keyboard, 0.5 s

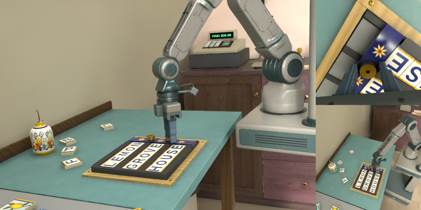R 13 358 1083, 0 100 0, 28 0 -96, 37. Base. Camera 398, -2 22 97, 100 8 0

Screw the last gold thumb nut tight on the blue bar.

> q56
